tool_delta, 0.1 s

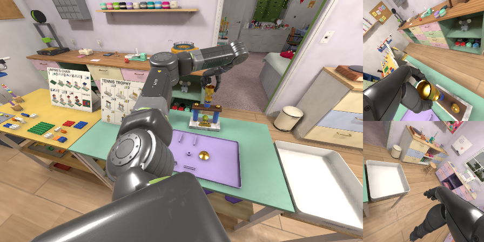R 504 233 -87, 0 100 0, 91 0 41, 96, tips 15 -12 123, 21 106 124, 4 106 125, -13 107 122, -28 104 102. L 152 339 635, 0 100 0, 77 0 -64, 47, tips 15 -12 124, 24 -74 126, 6 -75 125, -10 -43 56, -22 -42 51. Base. Head 66 42. Camera 613, -1 68 73, 100 1 0

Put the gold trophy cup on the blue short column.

R500500500500500500500t500500500 L501499501500500500486t501484498i499508499m500508498r500500500l501500500 B500500500
